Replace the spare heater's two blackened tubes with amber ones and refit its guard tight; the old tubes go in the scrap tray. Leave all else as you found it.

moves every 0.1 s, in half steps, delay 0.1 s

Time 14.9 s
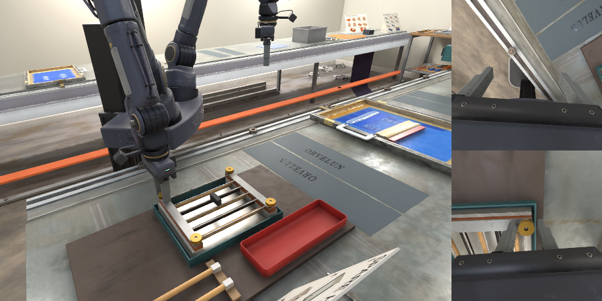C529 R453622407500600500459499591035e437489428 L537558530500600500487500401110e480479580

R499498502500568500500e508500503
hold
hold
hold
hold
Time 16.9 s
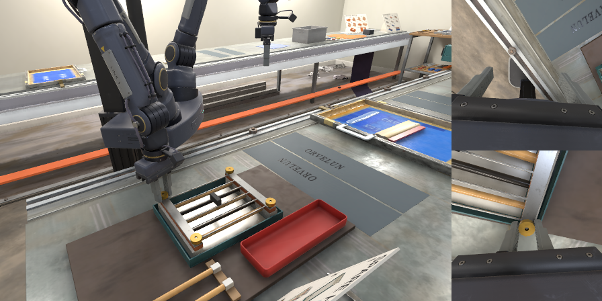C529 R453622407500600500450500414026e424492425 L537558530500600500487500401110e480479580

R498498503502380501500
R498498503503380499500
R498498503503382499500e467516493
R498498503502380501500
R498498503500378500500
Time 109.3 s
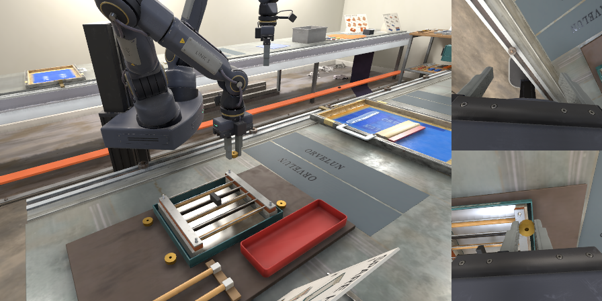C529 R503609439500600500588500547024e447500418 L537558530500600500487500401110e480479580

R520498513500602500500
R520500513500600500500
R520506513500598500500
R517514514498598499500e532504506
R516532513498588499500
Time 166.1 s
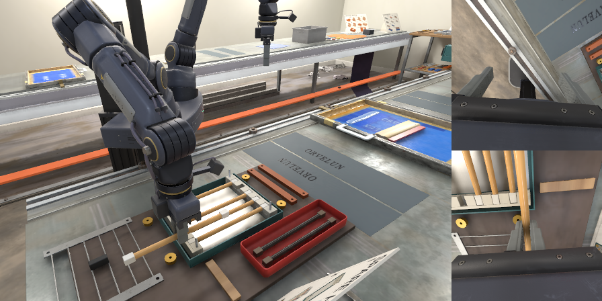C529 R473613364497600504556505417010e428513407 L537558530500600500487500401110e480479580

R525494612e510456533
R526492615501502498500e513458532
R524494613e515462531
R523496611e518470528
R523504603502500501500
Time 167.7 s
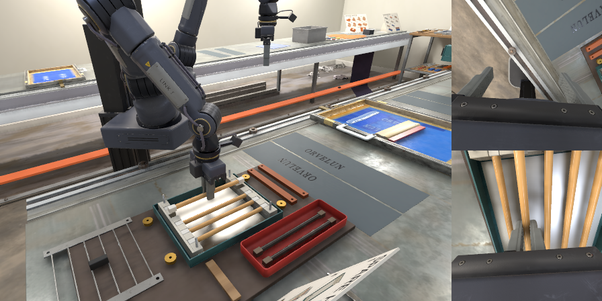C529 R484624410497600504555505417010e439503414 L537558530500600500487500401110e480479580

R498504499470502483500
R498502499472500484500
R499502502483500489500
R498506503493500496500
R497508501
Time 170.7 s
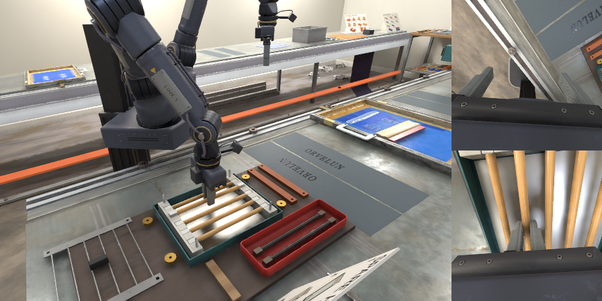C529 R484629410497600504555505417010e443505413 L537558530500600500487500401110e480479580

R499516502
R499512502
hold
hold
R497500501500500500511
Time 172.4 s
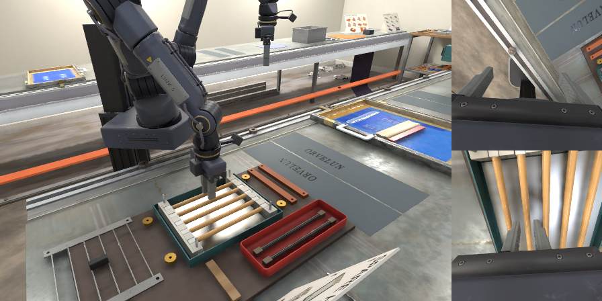C529 R485620409497600504555505416021e440499417 L537558530500600500487500401110e480479580

R558442533497556501500
R584476547496582502509
R600494555496596502500
R602498557496600499507
R602498557496602499500e577518507
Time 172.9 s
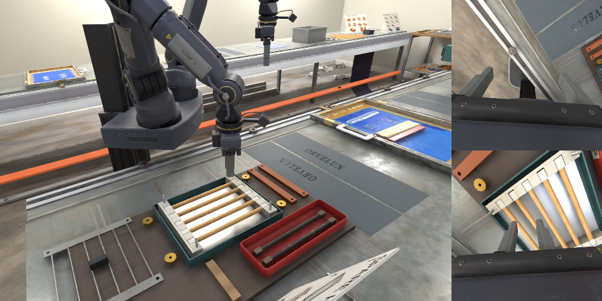C529 R502609419498600503500503400030e448494424 L537558530500600500487500401110e480479580

R599498557496602499500e579520511
R590506552497592498500
R580516545497580498500
R548526529499550497500
R523530515499526497500
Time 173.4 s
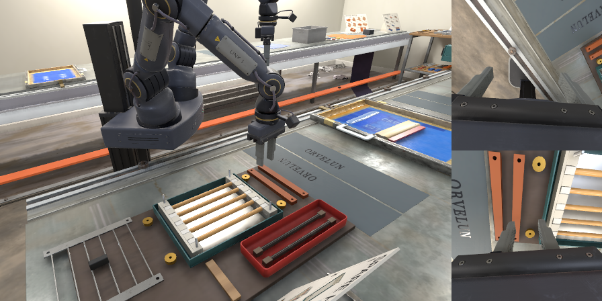C529 R528610432499600500424499436037e469499428 L537558530500600500487500401110e480479580

R504520505
hold
R497498501500500500500
hold
hold
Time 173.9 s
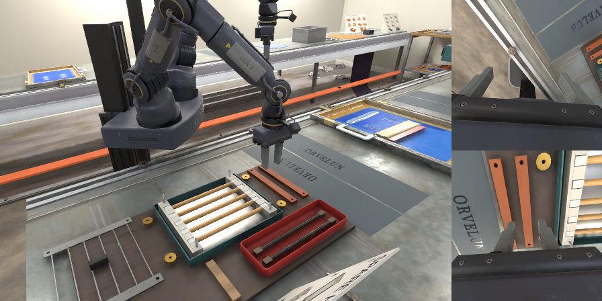C529 R531615434500600500417500445037e474502429 L537558530500600500487500401110e480479580

R499518502
R498540503
R498558503
R499560502501500498500
R499552502
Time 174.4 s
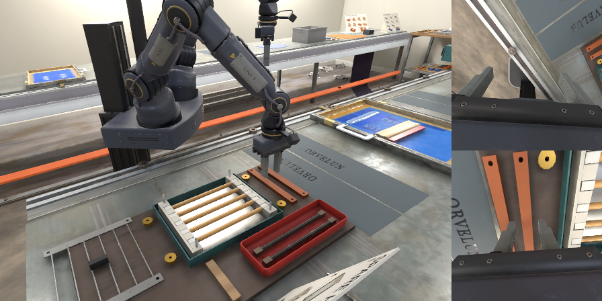C529 R531624434500600500417500445037e478506428 L537558530500600500487500401110e480479580

R499538502
R498530503
R498526503
hold
R499502502
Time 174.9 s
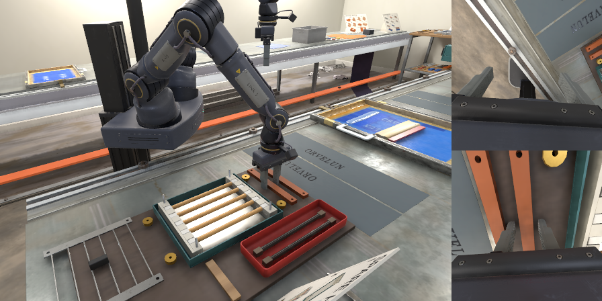C529 R531634434500600501417500445037e484512427 L537558530500600500487500401110e480479580

hold
R497498501500500500463
R497498501
hold
hold
hold
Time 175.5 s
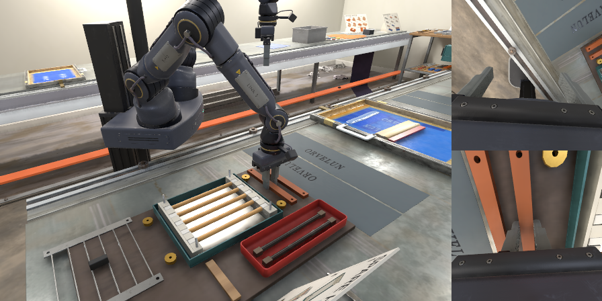C529 R531634434500600501417501445021e484513427 L537558530500600500487500401110e480479580

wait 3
R499484502e492496497
R499468502e485486497
R499456502e480478501
R499448502e476472504
R497434501e470466506
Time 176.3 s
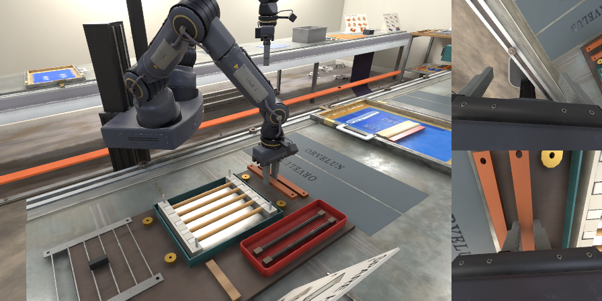C529 R531627434500600500417501445021e479508427 L537558530500600500487500401110e480479580

R499428502e467464510
R499440502e473472509
R499460502
R497478501
R499492502
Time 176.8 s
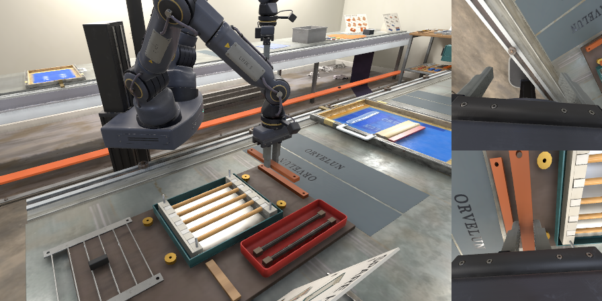C529 R531614434500600500417501445021e473501429 L537558530500600500487500401110e480479580

R499498502
hold
R496498499
R480498487
R457496470
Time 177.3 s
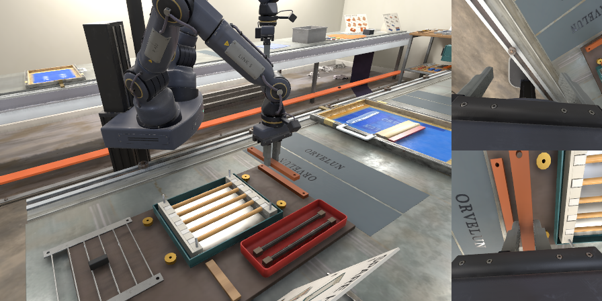C529 R531613434500600501417500445021e473501429 L537558530500600500487500401110e480479580

R432494454
R415494440
R407496435
R405496433
R405494433
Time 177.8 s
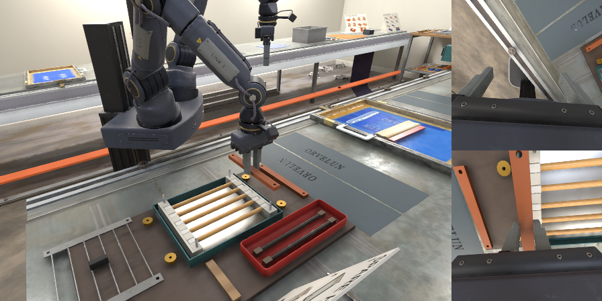C529 R510612419501600501417501445021e456495426 L537558530500600500487500401110e480479580

R405494433
R404496431
R405496433
R405494433e450494496
R408494433
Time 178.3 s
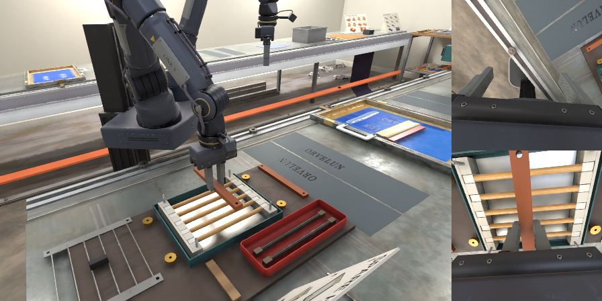C529 R487612402500600501417501445021e444492426 L537558530500600500487500401110e480479580

R415502440
R425512447
R455522471
R477526488
R492518497
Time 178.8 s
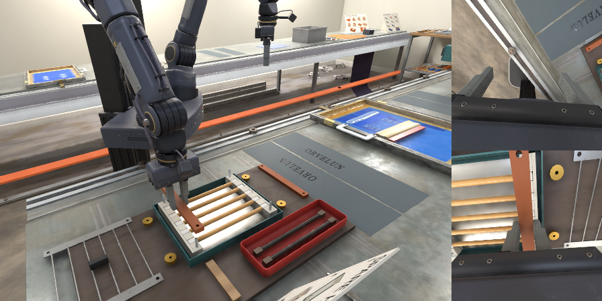C529 R467615387500600501417501445021e436494422 L537558530500600500487500401110e480479580

hold
hold
hold
R498504503
R497512505
R497514505
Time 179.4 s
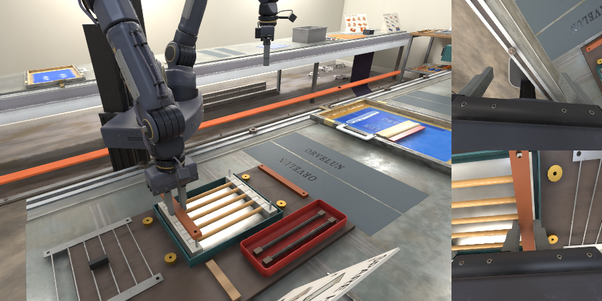C529 R466618387500600501416501445021e436495421 L537558530500600500487500401110e480479580

R498512503
R499506502
hold
hold
hold
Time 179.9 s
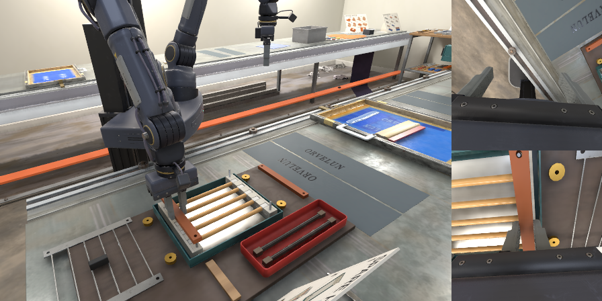C529 R466620387500600501416501445021e437496420 L537558530500600500487500401110e480479580

R499510502
R499522502
R498526503
R498522503
R498512503
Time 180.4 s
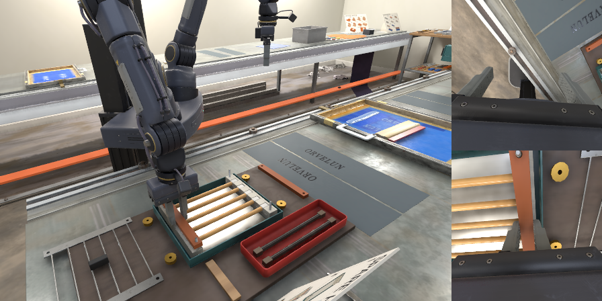C529 R466626387500600501416501445021e438500417 L537558530500600500487500401110e480479580

hold
hold
R499500502500500500517
hold
hold
hold
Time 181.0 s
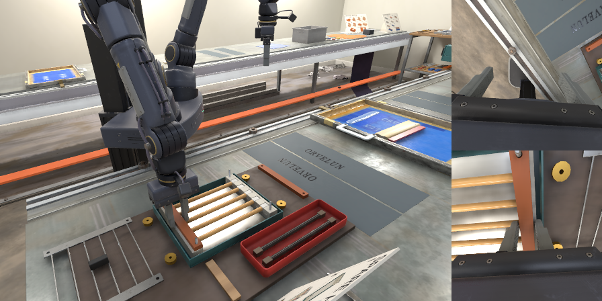C529 R466626387500600501416501445038e439500416 L537558530500600500487500401110e480479580

hold
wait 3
R499472502
R501444503
R508422510
R522418521
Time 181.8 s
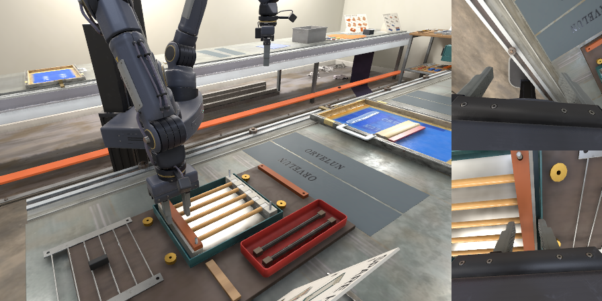C529 R467621387500600501417500445038e437497420 L537558530500600500487500401110e480479580

R552440541
R577472557e517488518
R590492568e527502503
R595496571e535506497
R593498573
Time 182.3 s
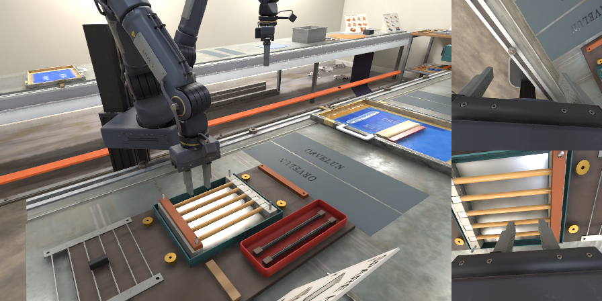C529 R482608399500600500417500445038e440490428 L537558530500600500487500401110e480479580

R593498573
R596498572
R595498571
R596498572
R593498573
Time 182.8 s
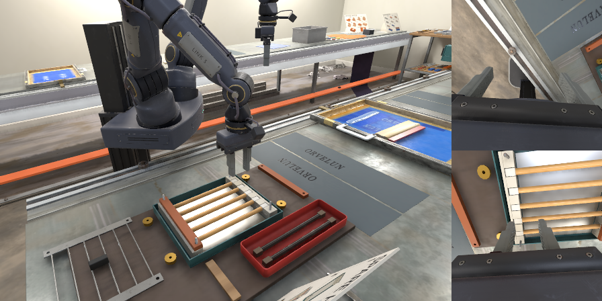C529 R511608420500600500416500445038e458495427 L537558530500600500487500401110e480479580

R593498573
R593500570
R586506566e570534510
R571514556e563536510
R545524537e548532507
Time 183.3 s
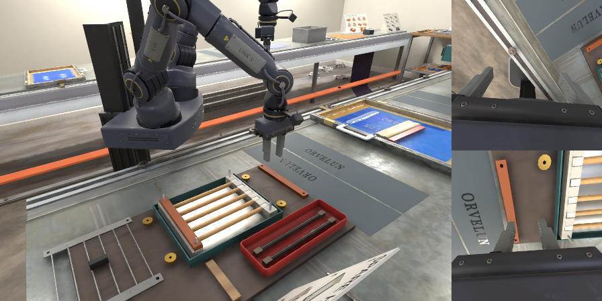C529 R536609438500600500416500445038e477503430 L537558530500600500487500401110e480479580

R521530519
R504520505
hold
hold
hold
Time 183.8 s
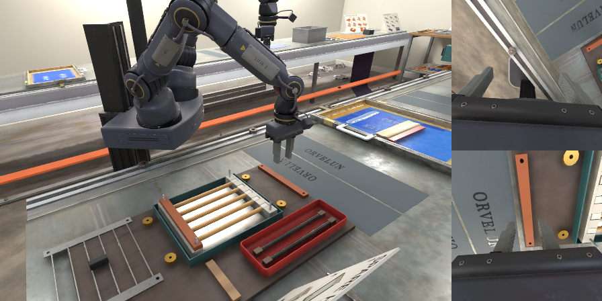C529 R541614441500600500416500445038e481506430 L537558530500600500487500401110e480479580

R499520502500498500500
R499542502
R498558499
R498560499498500499500
R499550502
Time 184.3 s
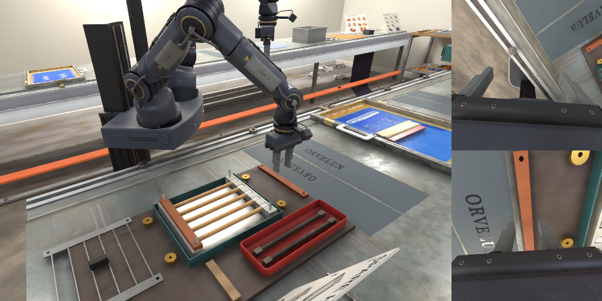C529 R541626441500600500417500444038e486512430 L537558530500600500487500401110e480479580

R498540503
R499530502
R497526501
R499512502
hold
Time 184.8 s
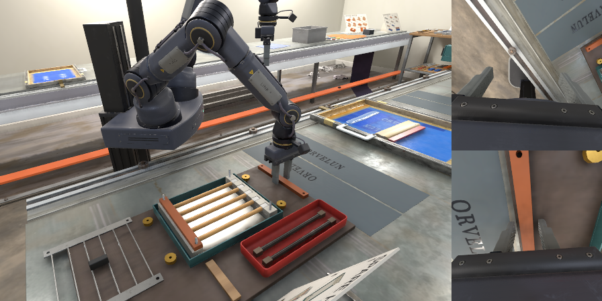C529 R541634441500600500417500444038e489516430 L537558530500600500487500401110e480479580

R499498502
R497498501500500500462
hold
hold
R499498502
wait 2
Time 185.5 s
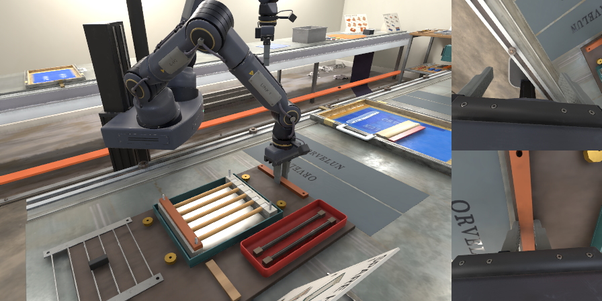C529 R541634441500600500417500444021e490516430 L537558530500600500487500401110e480479580

hold
hold
R499484502
R499468502
R499454502e481480497
R499446502
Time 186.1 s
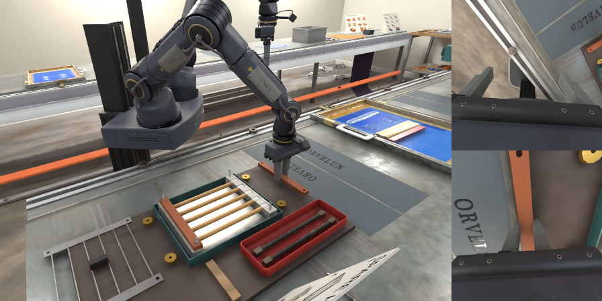C529 R541630441500600500417500444021e488515430 L537558530500600500487500401110e480479580

R497436501
R499430502
R499440502
R499458502
R499478502
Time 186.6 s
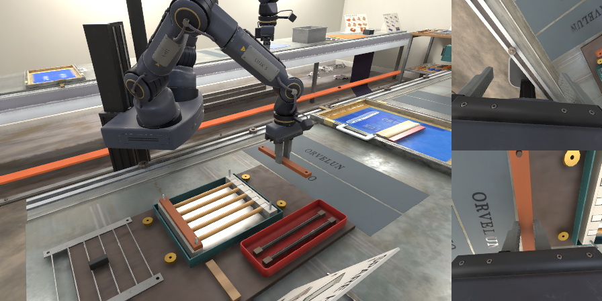C529 R541614441500600500417500444021e480505431 L537558530500600500487500401110e480479580

hold
hold
R482496488
R464494472
R442494453
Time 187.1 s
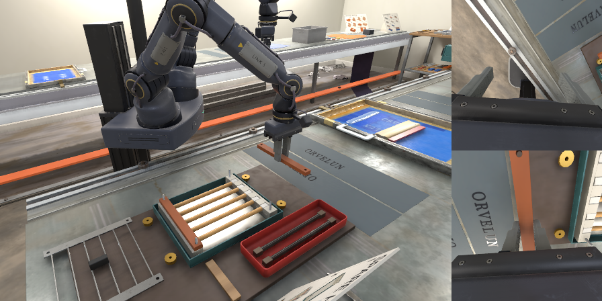C529 R537612438500600500417500444021e477503430 L537558530500600500487500401110e480479580

R428494441
R418492435
R418492435e437480480
R427500443e450488482
R441512452e467496485
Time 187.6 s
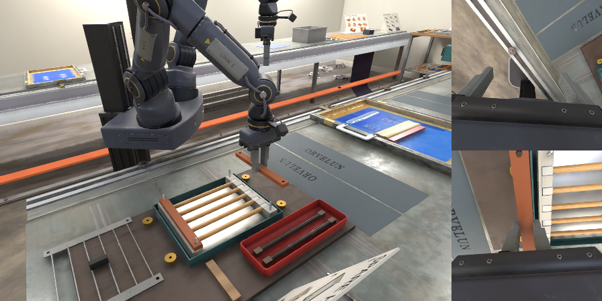C529 R519611423500600500417500444021e464498426 L537558530500600500487500401110e480479580

R464522472e489506488
R483524489e502512489
R492516497
hold
hold
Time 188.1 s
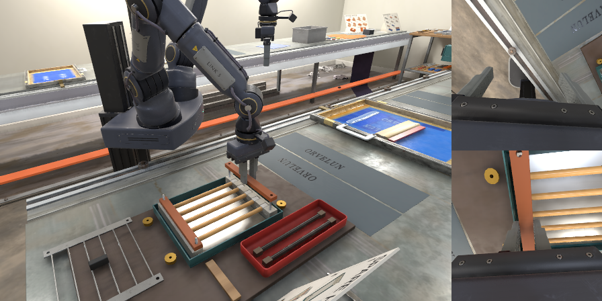C529 R512617417500600500417500444021e460499423 L537558530500600500487500401110e480479580

hold
R499504504
R499514504
R499516502
R499512502
R499506502498502499500
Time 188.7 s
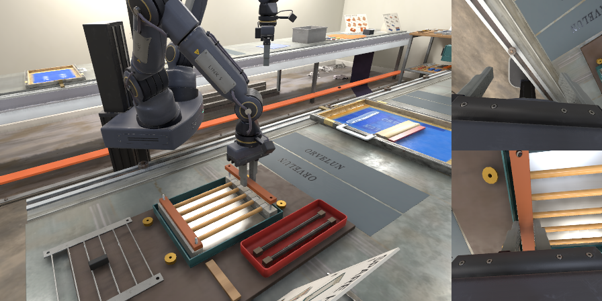C529 R512619417500600500417500444021e462501422 L537558530500600500487500401110e480479580

hold
hold
hold
R499510502
R499522502
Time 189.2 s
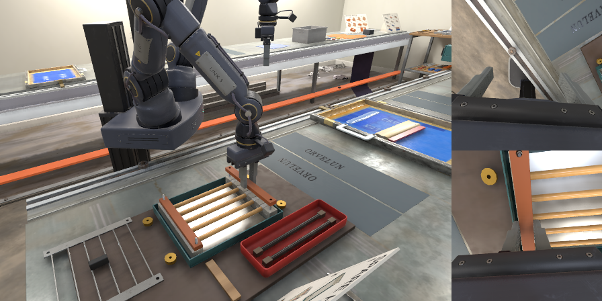C529 R512621417500600500416500445021e463502422 L537558530500600500487500401110e480479580

R499526502
R498520503
R498510503
R499502502
hold
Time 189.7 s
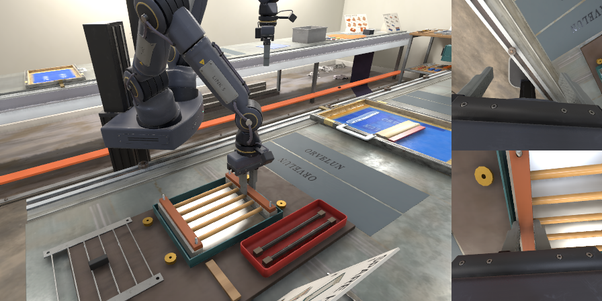C529 R512626418500600500417500445021e465504421 L537558530500600500487500401110e480479580

hold
R499500502500500500517
hold
hold
hold
hold
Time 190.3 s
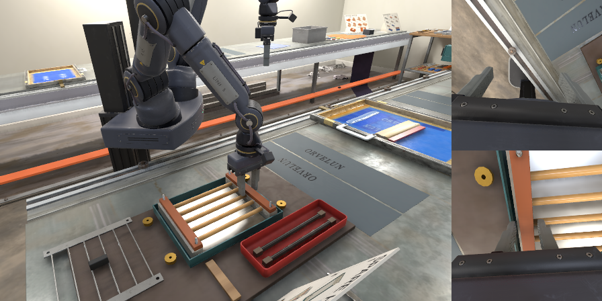C529 R512626417500600500417500445038e466505420 L537558530500600500487500401110e480479580

hold
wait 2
R499474502
R496448502
R488426497498504499500
R477418488500510500500
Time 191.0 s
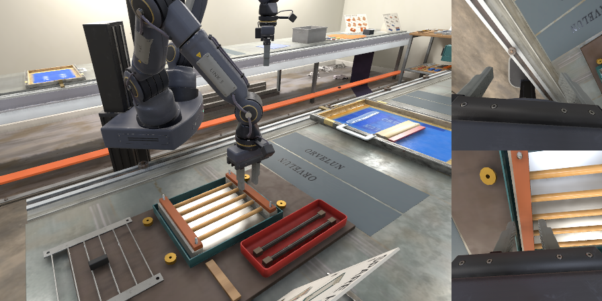C529 R512617417500600500416500446038e460499424 L537558530500600500487500401110e480479580

R450438470500524500500
R424470455500538500500
R406488446500548500500
R404496442500550500497
R402498441500550500500e455488504
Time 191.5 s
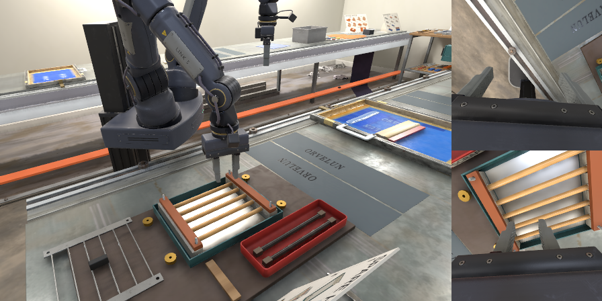C529 R495608407500600500404500473038e448491428 L537558530500600500487500401110e480479580

R401498440500550500500
R399498439500550500500
R402498441500548500500
R399498442500550500500
R399498442500550500500
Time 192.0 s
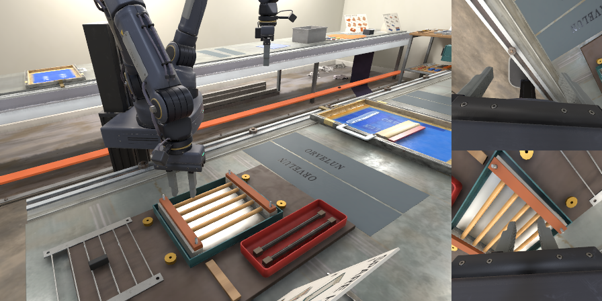C529 R468608390500600500402500520035e438489429 L537558530500600500487500401110e480479580

R401498440499548502500
R402498441499548502497
R402498441500550500500
R402498441500550500500
R405502445500548500500
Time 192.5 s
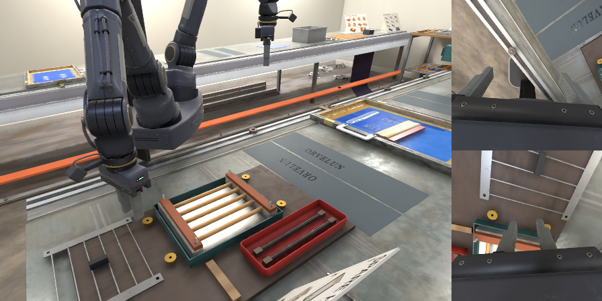C529 R442608373500600500422500562032e433491426 L537558530500600500487500401110e480479580

R411510449499544502500e475530469
R432534461497532501500e479538463
R458556477498520499500e487544458
R480556490500510500500e494538465
R492542497
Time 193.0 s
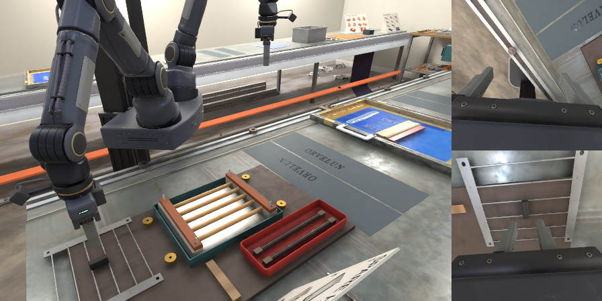C529 R424617363500600500444500583032e428500417 L537558530500600500487500401110e480479580

R499520502
R499506504
hold
R499498502
R500500500
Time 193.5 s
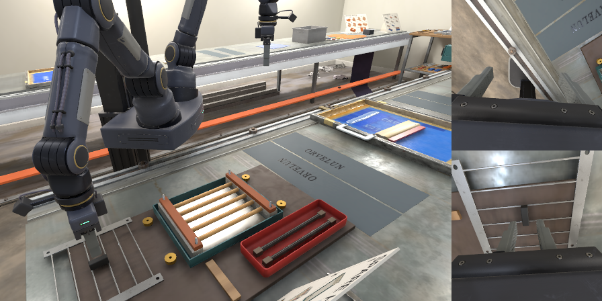C529 R424621363500600500445500583032e428503414 L537558530500600500487500401110e480479580

R498516499
R498532499
R498538499
R498534499
R499530502
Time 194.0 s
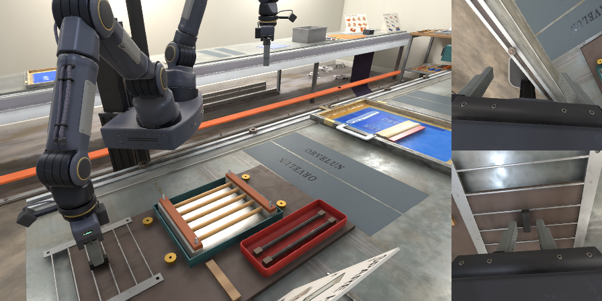C529 R424628362500600500445500583032e428507411 L537558530500600500487500401110e480479580

R499524502
R499514502
hold
hold
R499498502500498500468
hold
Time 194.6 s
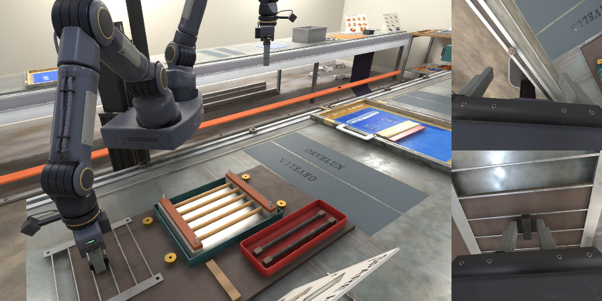C529 R424633362500600500445500583032e428511408 L537558530500600500487500401110e480479580

hold
hold
hold
hold
hold
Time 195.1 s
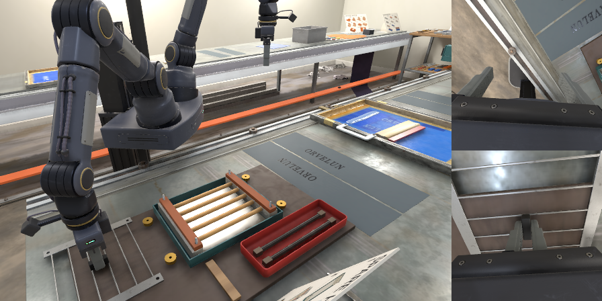C529 R424633362500600500444500583014e428511408 L537558530500600500487500401110e480479580

hold
R498484503
R498468503
R499454502
R499444502
R499432502
